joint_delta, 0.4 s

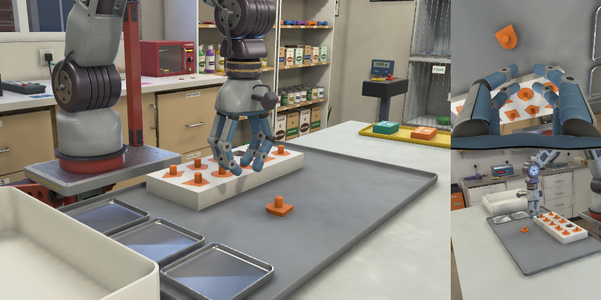R joints 0 20 112 0 48 107, 789 0 83, 0 0 -100, -29 -96 0, 23, tips 19 -20 147, 18 20 147, -18 19 147, -18 -19 146. Torso joints 356. Base. Camera 1270 -583 318, -64 72 -27, 74 67 1

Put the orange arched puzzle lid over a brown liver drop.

R477574418502505522501i500501500m500500500r500501500 B500500500
